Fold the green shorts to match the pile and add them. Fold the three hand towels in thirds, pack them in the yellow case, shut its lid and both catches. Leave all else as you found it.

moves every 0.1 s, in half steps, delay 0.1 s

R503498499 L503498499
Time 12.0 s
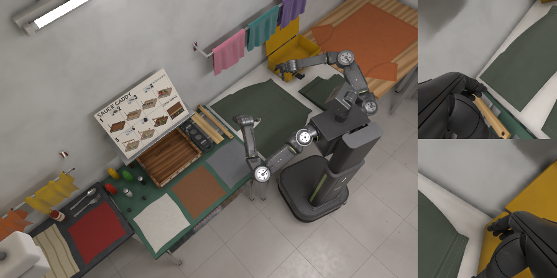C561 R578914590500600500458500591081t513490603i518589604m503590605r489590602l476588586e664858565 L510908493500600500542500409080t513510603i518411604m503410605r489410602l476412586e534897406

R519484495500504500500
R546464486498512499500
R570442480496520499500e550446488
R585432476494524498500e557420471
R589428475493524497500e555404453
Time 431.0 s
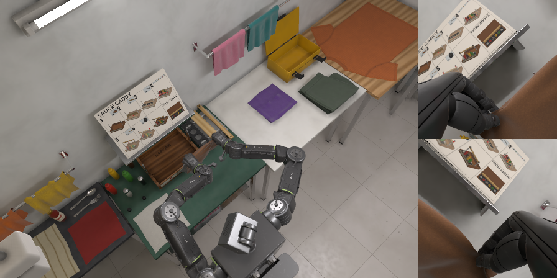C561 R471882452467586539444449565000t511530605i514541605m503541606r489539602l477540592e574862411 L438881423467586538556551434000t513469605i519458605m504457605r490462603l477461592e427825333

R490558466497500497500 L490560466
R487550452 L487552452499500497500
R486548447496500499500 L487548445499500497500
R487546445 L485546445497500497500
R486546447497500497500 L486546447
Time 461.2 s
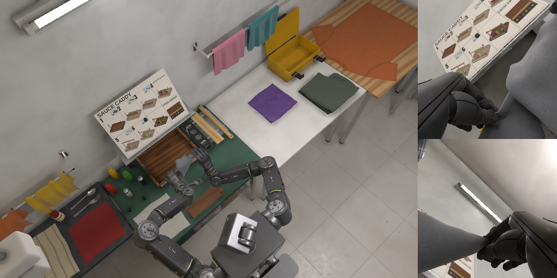C561 R446871430436483575511401487000t514538605i520547607m504541607r490538602l477539592e544882409 L415880402462581545553559438000t512467606i518457606m503459607r490461602l477460592e407822312

hold
hold
hold
hold
hold
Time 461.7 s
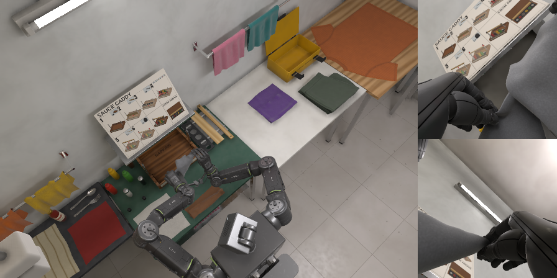C561 R446871430436483575511401487000t514538605i520547607m504541607r490538602l477539592e544882409 L415880402462581545553559438000t512467606i518457606m503459607r490461602l477460592e407822312

hold
hold
hold
R516474483e519508497 L511474483495500496500e503474486
R531446465e540516492 L526444463488500491500e504448469
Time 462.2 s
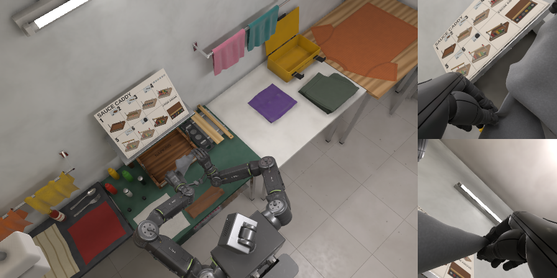C561 R446871430436483575511401487000t514538605i520547607m504541607r490538602l477539592e544882409 L415880402462581544553559438000t512467606i518457606m503459607r490461602l477460592e407822312

R556398434e568530482 L551394432e511414444
R565378423e568544471 L561376421493500495500e519402436
R517454483e519550469 L514456482e511464483
R447566567e447548470 L444568566e501550546
R406624613e407534478 L404628611e494596575
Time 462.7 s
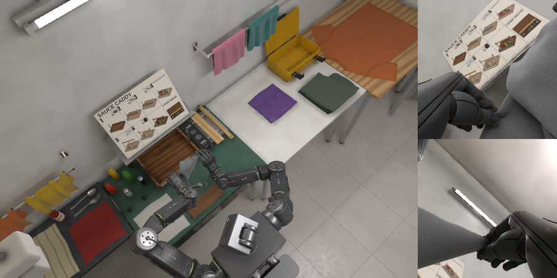C561 R454856421436483575511401488000t514538605i520547607m504541607r490538602l477539592e554888405 L422865393465584541555554436000t512467606i518457606m503459607r490461602l477460592e409808303

R413606601 L412608598e497582561
R450554555501500498500 L449556553
L484514513
hold
hold
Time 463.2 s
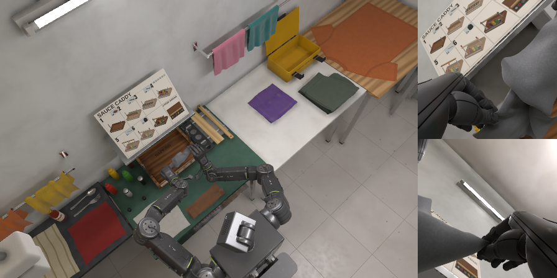C561 R440872437436482575511402487000t514538605i520547607m504541607r490538602l477539592e541892402 L409881408465585540555553435000t512467606i518457606m503459607r490461602l477460592e409821314

hold
hold
hold
hold
hold
